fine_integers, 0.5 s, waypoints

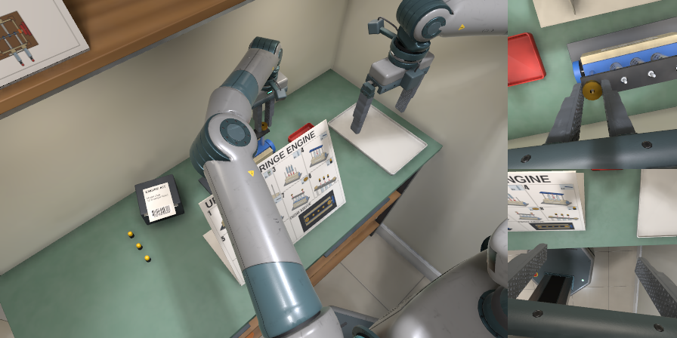R 482 -203 365, 0 0 -100, 0 -100 0, 128. L 736 -35 179, 0 0 -100, -10 99 0, 26. Base. Camera 138 333 977, 49 -27 -83, -49 -87 0
48230,-20294,36543,-31404,2,37,12800,73572,-3548,17920,1601,-31363,3,2646,0,0,0

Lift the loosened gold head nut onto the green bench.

48215,-20292,36558,-31413,3,20,12800,72488,140,21720,30,-31417,-26,0,13,-16,0
